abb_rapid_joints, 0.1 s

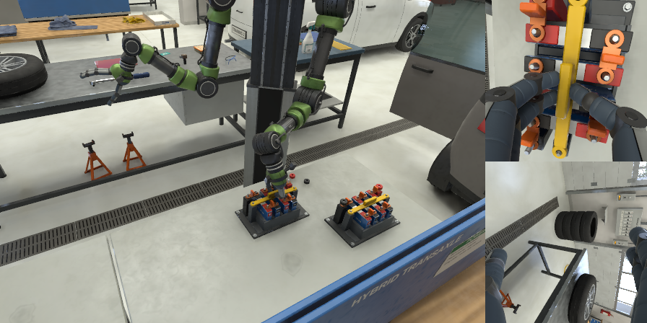R joints 61 5 126 0 -109 -1, 337 -672 389, 44 -76 -47, 24 -41 88, 126, tips 0 -75 146, 12 74 147, -12 74 147. L joints -21 13 79 -29 -88 -123, 500 100 124, -30 2 -95, 73 64 -22, 7, tips 0 10 143, 12 -14 146, -12 -13 146. Torso joints 841. Base. Camera 1377 127 911, -79 -14 -60, -20 98 3
T_ROB_R: MoveAbsJ [60.7,4.9,125.8,0.1,-108.8,-0.7], vmax, fine, tool0;
T_ROB_R: g_MoveTo 126.1;
T_ROB_R: Set_thumb [0.0,-74.9,145.6];
T_ROB_R: Set_index [11.5,73.7,146.7];
T_ROB_R: Set_middle [-11.5,73.7,146.7];
T_ROB_L: MoveAbsJ [-21.2,13.1,79.3,-28.9,-88.1,-123.3], vmax, fine, tool0;
T_ROB_L: g_MoveTo 6.6;
T_ROB_L: Set_thumb [0.0,10.4,142.9];
T_ROB_L: Set_index [11.5,-13.7,145.7];
T_ROB_L: Set_middle [-11.5,-13.0,146.5];
Set_torso [841.4];
Set_base [0.0,0.0,0.0];

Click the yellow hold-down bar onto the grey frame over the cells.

T_ROB_R: MoveAbsJ [60.7,4.9,125.8,0.2,-108.7,-0.7], vmax, fine, tool0;
T_ROB_R: Set_index [11.5,73.6,146.8];
T_ROB_R: Set_middle [-11.5,73.6,146.8];
T_ROB_L: MoveAbsJ [-21.3,13.0,80.3,-28.8,-88.9,-123.7], vmax, fine, tool0;
T_ROB_L: g_MoveTo 9.9;
T_ROB_L: Set_thumb [0.0,11.9,142.9];
T_ROB_L: Set_index [11.5,-16.3,145.7];
T_ROB_L: Set_middle [-11.5,-15.5,146.4];
Set_base [0.0,0.1,0.0];
